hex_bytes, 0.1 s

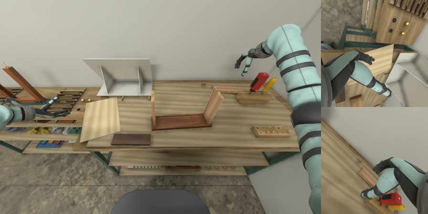R 415 287 540, -2 100 2, 5 -2 100, 62, tips 12 2 105, 18 77 105, 4 77 105. L -516 418 415, 54 0 84, 0 -100 0, 81, tips 13 9 104, 18 -89 104, 3 -87 106. Base. Head 0 42. Camera 582, 0 72 69, 100 0 0

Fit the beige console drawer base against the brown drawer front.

8008008008008008003BE8008008008008008008008008008128018067F280081B0007FD7D280780781C8087FF81E7FE800800800800800
